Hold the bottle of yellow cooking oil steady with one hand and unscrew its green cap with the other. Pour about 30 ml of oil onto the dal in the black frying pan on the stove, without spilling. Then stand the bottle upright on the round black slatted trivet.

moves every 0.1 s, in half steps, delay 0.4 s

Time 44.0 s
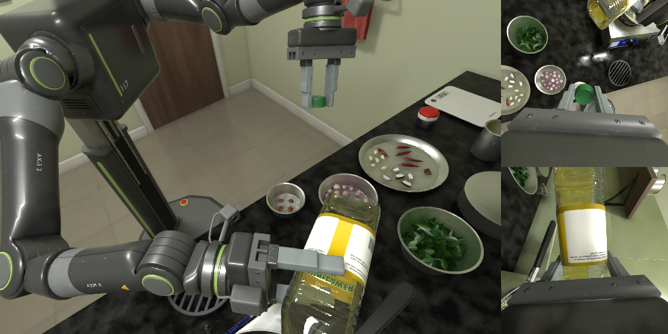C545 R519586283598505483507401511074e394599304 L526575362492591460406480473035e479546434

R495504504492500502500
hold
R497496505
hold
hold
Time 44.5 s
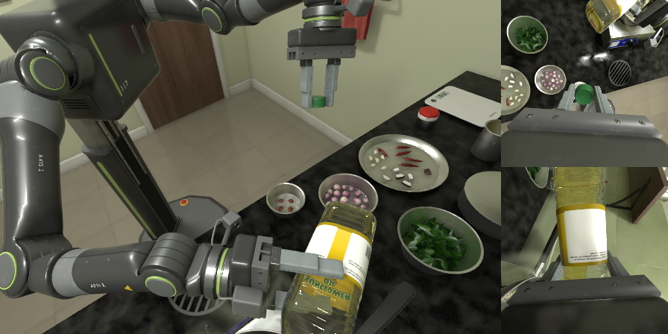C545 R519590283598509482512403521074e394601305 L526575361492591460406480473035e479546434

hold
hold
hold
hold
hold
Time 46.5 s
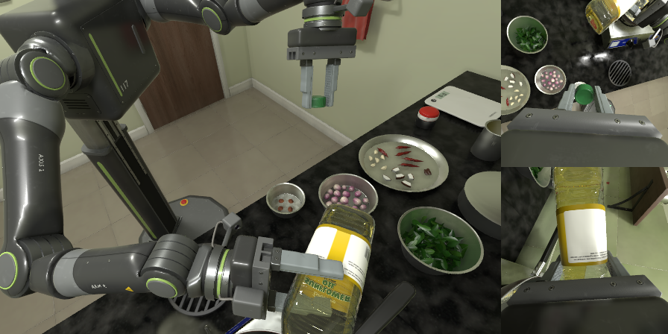C545 R519591283598509483513403522074e394601305 L526575362492591460406480473035e479546434

hold
hold
hold
hold
hold
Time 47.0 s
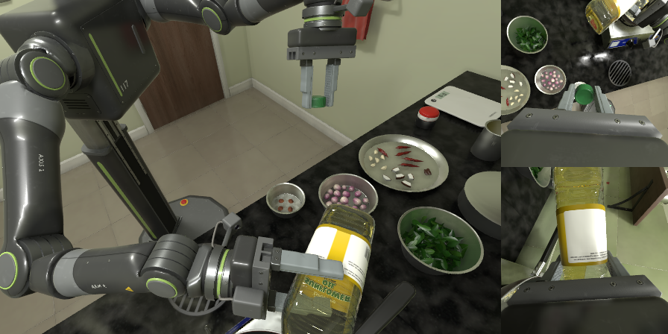C545 R519591283598509483513403522074e394601305 L526575362492591460406480473035e479546434

hold
hold
hold
hold
hold
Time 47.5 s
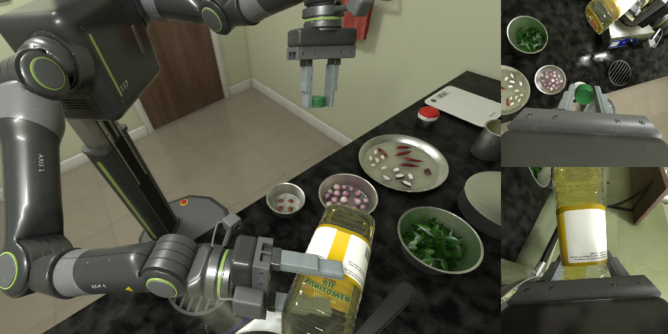C545 R519591283598509483513403522074e394601305 L526575362492591460406480473035e479546434

hold
hold
hold
hold
hold
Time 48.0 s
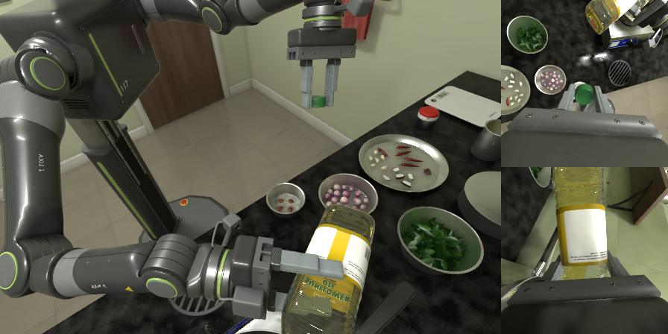C545 R519591283598509483513403522074e394601305 L526575362492591460406480473035e479546434

hold
hold
hold
hold
hold
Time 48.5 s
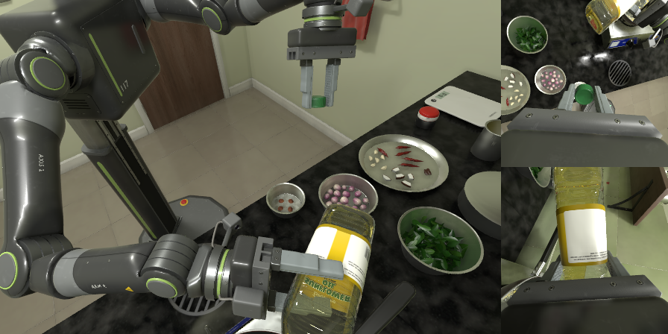C545 R519591283598509483513403522074e394601305 L526575362492591460406480473035e479546434

hold
hold
hold
hold
hold
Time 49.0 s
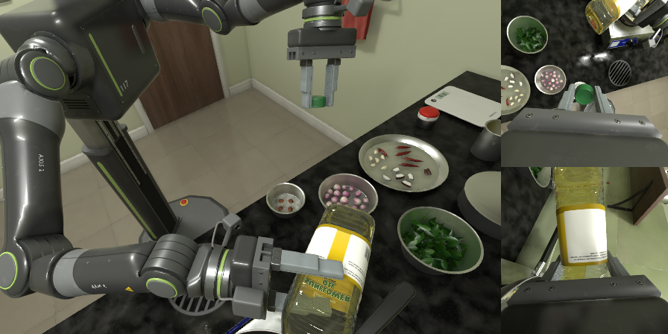C545 R519591283598509483513403522074e394601305 L526575362492591460406480473035e479546434

hold
hold
hold
hold
hold
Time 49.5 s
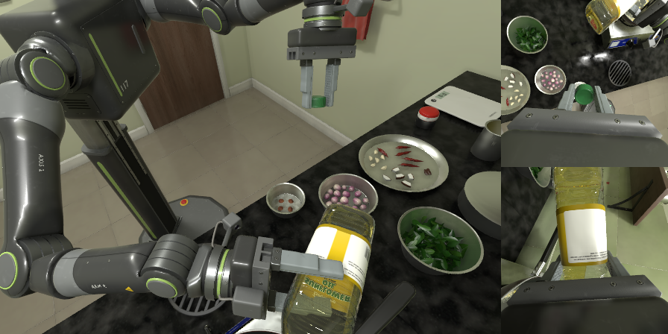C545 R519591283598509483513403522074e394601305 L526575362492591460406480473035e479546434

hold
hold
hold
hold
hold
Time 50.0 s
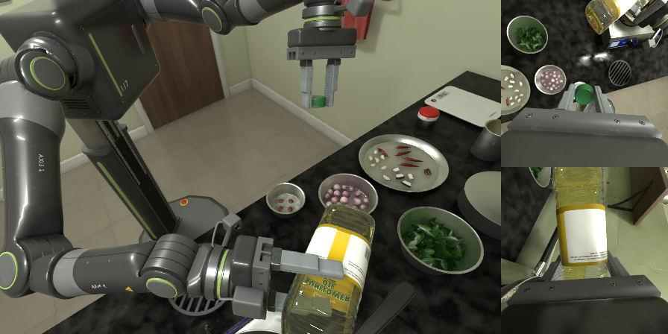C545 R519591283598509483513403522074e394601305 L526575362492591460406480473035e479546434

hold
hold
hold
hold
hold
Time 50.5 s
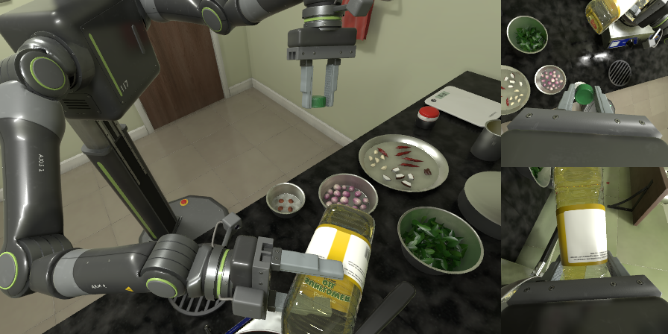C545 R519591283598509483513403522074e394601305 L526575362492591460406480473035e479546434

hold
hold
hold
hold
hold
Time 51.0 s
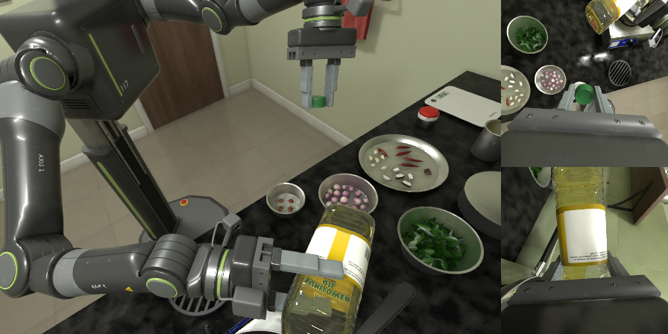C545 R519591283598509483513403522074e394601305 L526575362492591460406480473035e479546434

hold
hold
hold
hold
hold
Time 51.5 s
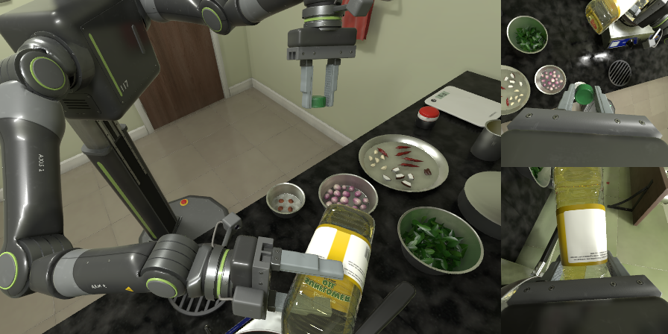C545 R519591283598509483513403522074e394601305 L526575362492591460406480473035e479546434

hold
hold
hold
hold
hold
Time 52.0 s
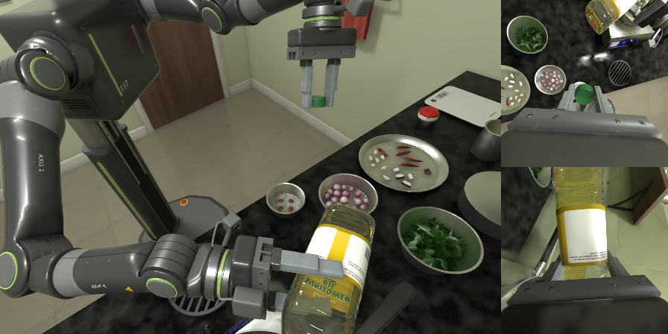C545 R519591283598509483513403522074e394601305 L526575362492591460406480473035e479546434

hold
hold
hold
hold
hold
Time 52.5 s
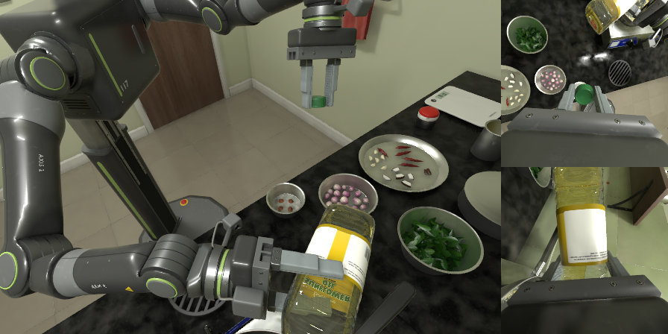C545 R519591283598509483513403522074e394601305 L526575362492591460406480473035e479546434

hold
hold
hold
hold
hold
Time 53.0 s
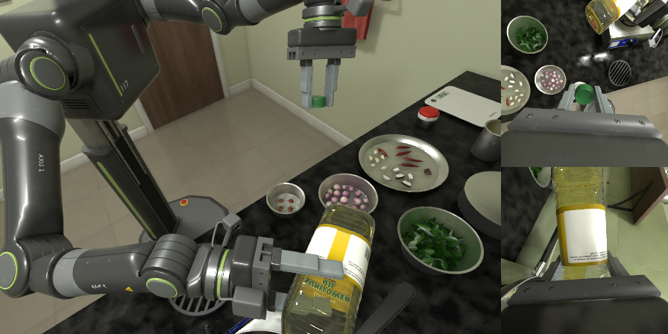C545 R519591283598509483513403522074e394601305 L526575362492591460406480473035e479546434

hold
hold
hold
hold
hold
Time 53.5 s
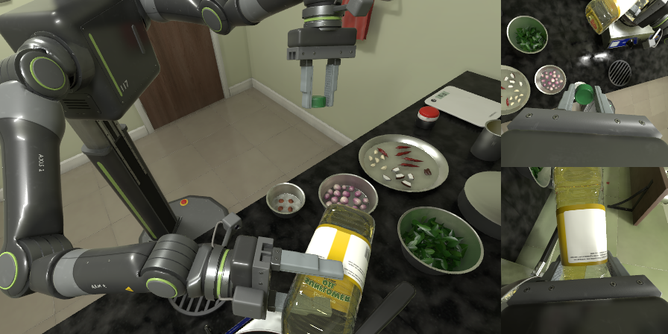C545 R519591283598509483513403522074e394601305 L526575362492591460406480473035e479546434

hold
hold
hold
hold
hold
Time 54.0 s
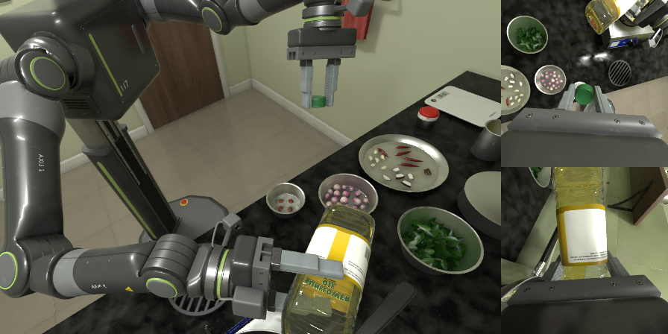C545 R519591283598509483513403522074e394601305 L526575362492591460406480473035e479546434

hold
hold
hold
hold
hold
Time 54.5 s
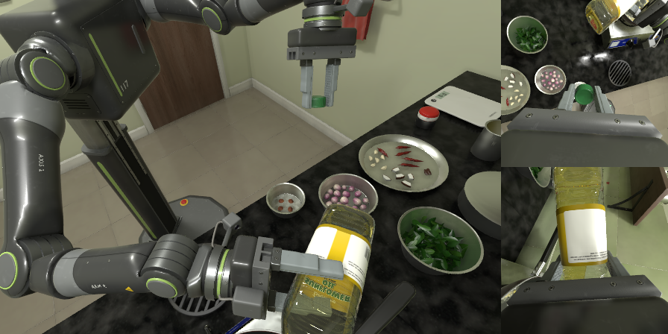C545 R519591283598509483513403522074e394601305 L526575362492591460406480473035e479546434

hold
hold
hold
hold
hold
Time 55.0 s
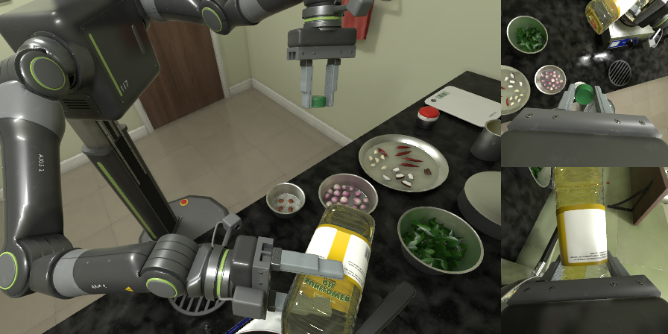C545 R519591283598509483513403522074e394601305 L526575362492591460406480473035e479546434

hold
hold
hold
hold
hold
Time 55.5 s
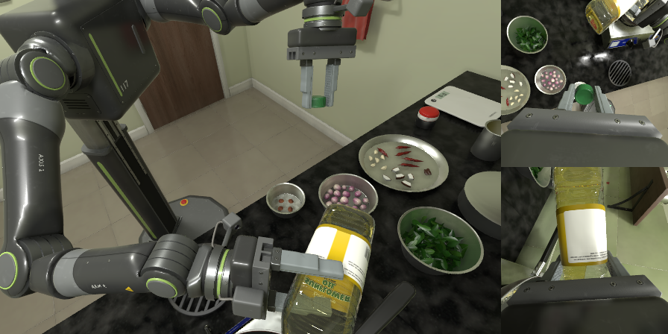C545 R519591283598509483513403522074e394601305 L526575362492591460406480473035e479546434

hold
hold
hold
hold
hold
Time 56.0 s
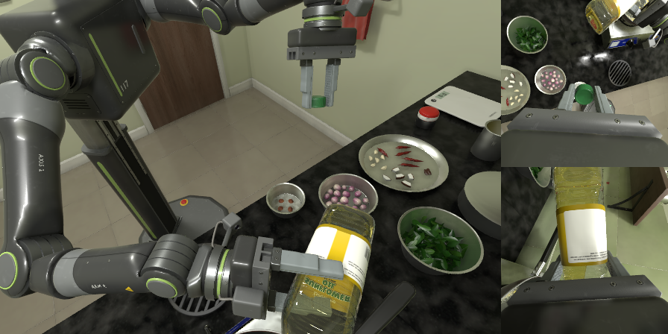C545 R519591283598509483513403522074e394601305 L526575362492591460406480473035e479546434

hold
hold
hold
hold
hold
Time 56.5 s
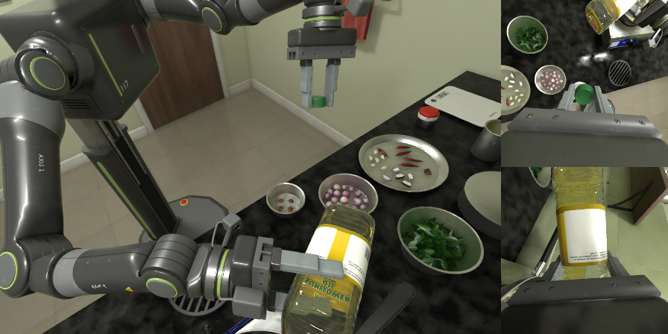C545 R519591283598509483513403522074e394601305 L526575362492591460406480473035e479546434

hold
hold
hold
hold
hold
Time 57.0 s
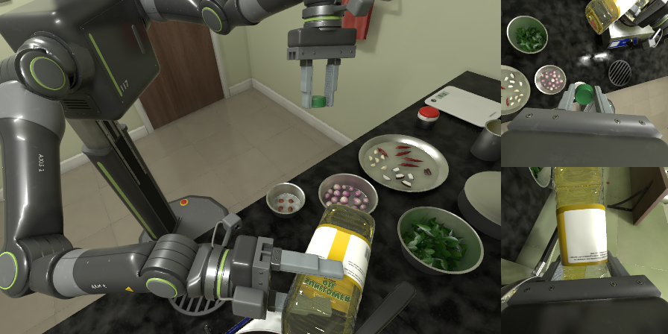C545 R519591283598509483513403522074e394601305 L526575362492591460406480473035e479546434

hold
hold
hold
hold
hold
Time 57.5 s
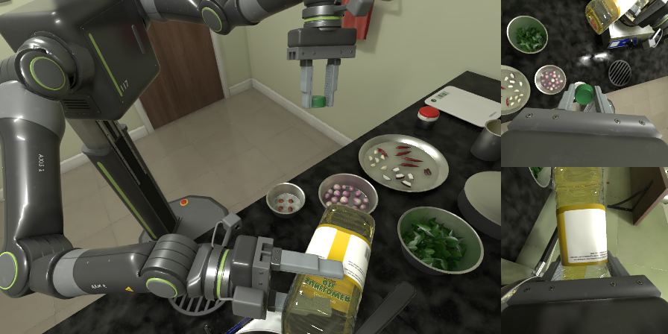C545 R519591283598509483513403522074e394601305 L526575362492591460406480473035e479546434

hold
hold
hold
hold
hold
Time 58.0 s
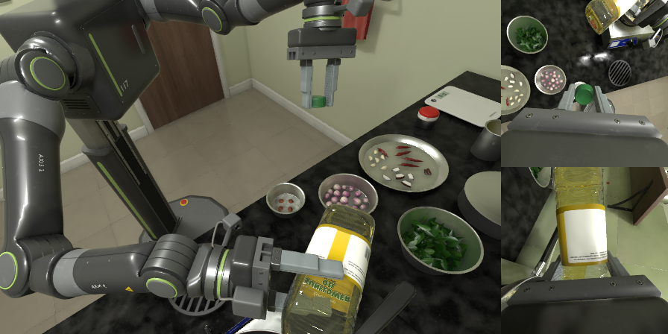C545 R519591283598509483513403522074e394601305 L526575362492591460406480473035e479546434

L492500509
R495494504497500501500 L493506510
R495496504492500505500 L500516512501498498500
R493498503487500506500 L505524515501496498500
R494500501480500509500 L507536519502494497500
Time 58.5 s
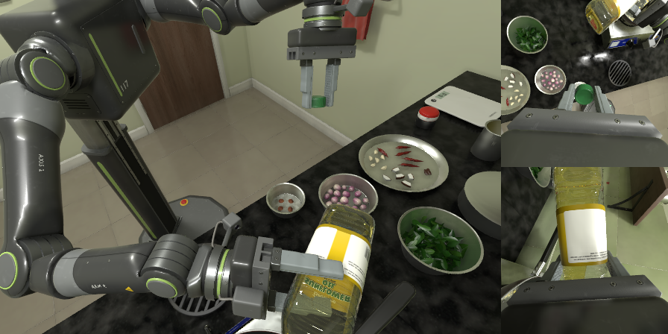C545 R519591283598509483513403522074e394601305 L526575362492591460406480473035e479546434

R494502501475500513500 L512548522502494494500
R492498505472500513500 L514556523502494494500
R488496507472500513500 L516560527503492495500
R477494514471498512500 L515564529503490495500
R463492521469494511500 L515566529503490495500
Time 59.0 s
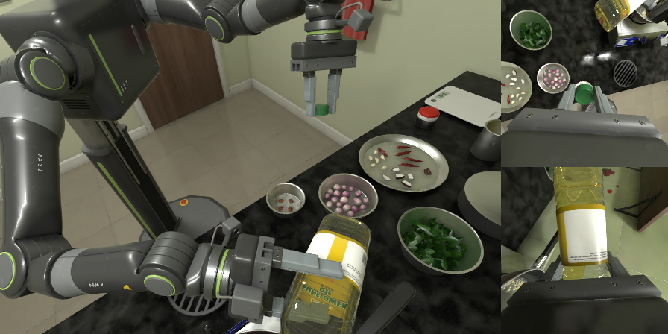C545 R518592282597515481521409536074e394600304 L528582364495592461407482469035e480552435

R446490532470492509500 L514566530504492493500
R436486537470492509500 L512564534504492493500
R431484541470492509500 L509564534504490493500
R430484542470490506500 L510564535504490493500
R428484541468490508500 L509564537504490493500
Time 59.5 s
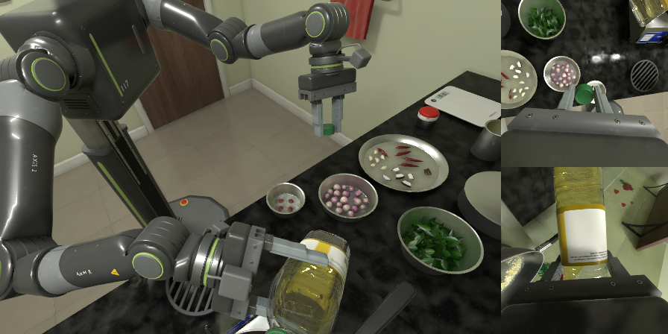C545 R513593285595522478531428561074e390598303 L535601370503593464409488461035e479567437

R429486540470490509500 L508564539504490493500
R429490540470490509500 L505564539505490492500
R429496540471492508500 L503562543505490492500
R432508539472492506500 L501560543505490492500
R436524537476492508500 L501560543507490493500
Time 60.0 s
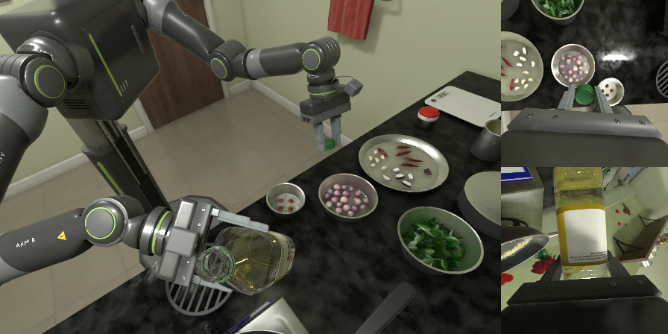C545 R494590296594526479531453583074e371583296 L538619379512594469412495453035e476582441

R438542533480494506500 L499558542506490494500
R440556530482494505500 L498556539506492494500
R441564528485494505500 L497554534508494495500
R444566531485496505500 L496550528507494497500
R446564532485496505500 L496546521504494501500
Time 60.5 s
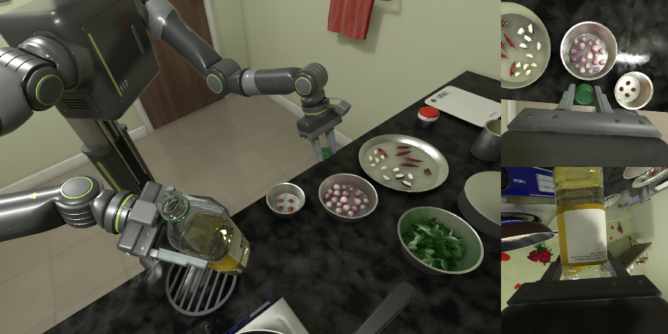C545 R476594307594529480526480594074e360556293 L540637390521595476417504444035e470596445

R449560531486494503500 L497538515503498502500
R458550525488496504500 L498530511503500502500
R468536520491498503500 L498522506
R481520514494498501500 L501512503502498501500
R490508508 L499504502
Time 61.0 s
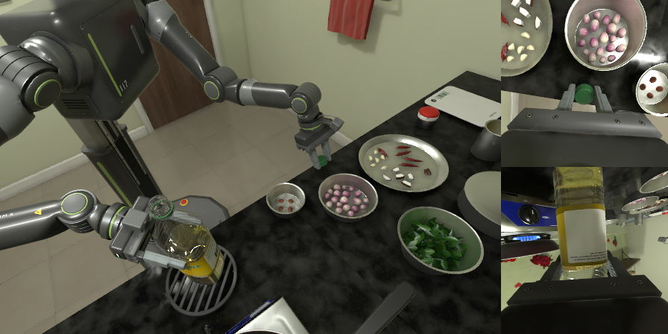C545 R461613315593530480522496597074e343578304 L540652396524595482420509440035e466603448

R495500504498498499500
hold
R496496502497500501500
hold
hold
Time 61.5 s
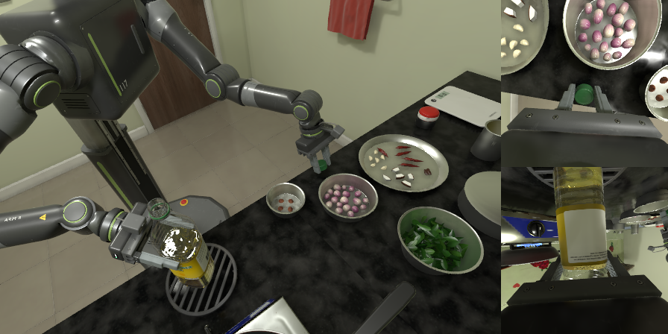C545 R455621318593531480521502598074e334589316 L540657397523596484421509440035e467602448

hold
R498494503
L497496505
R501496503 L496494507
hold
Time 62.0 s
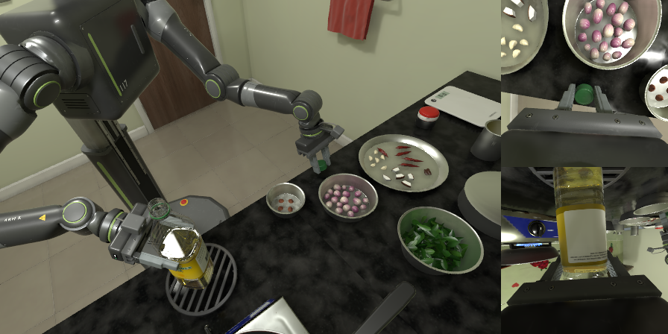C545 R455621318593531480520504598074e333589315 L540657397523596484421509440035e467602448

hold
hold
hold
hold
hold
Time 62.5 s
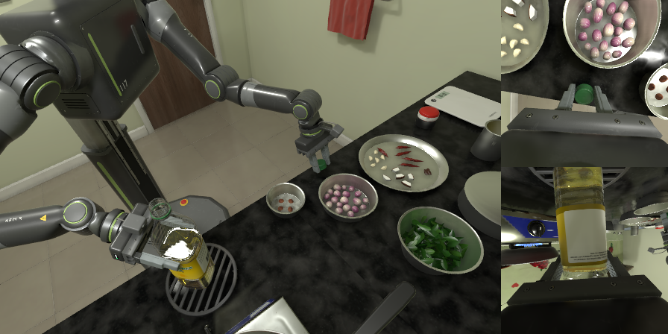C545 R455621318593531480520504598074e334589316 L540656398523596484421509440035e467603448

hold
hold
hold
hold
hold
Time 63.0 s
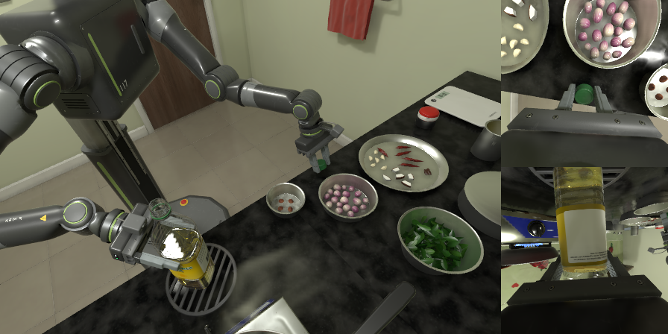C545 R455621318593531480520504598074e334589316 L540656398523596484421509440035e467603448

hold
hold
hold
hold
hold
